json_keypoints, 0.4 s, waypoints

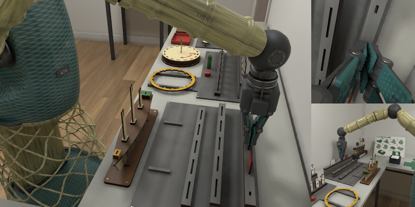R 868 -1 106, 1 1 -100, 95 31 1, 3. Base. Camera 960 -615 591, -43 71 -56, 86 52 -1
{"arm": {"points": [867.4, -2.2, 226.0, 857.0, -5.1, 105.9, 879.3, 2.1, 106.1]}, "base": [0.0, 0.0, 0.000]}

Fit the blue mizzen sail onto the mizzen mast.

{"arm": {"points": [841.5, -1.9, 283.3, 832.5, -5.9, 163.3, 850.5, 2.8, 163.3]}, "base": [0.1, 0.0, 0.000]}
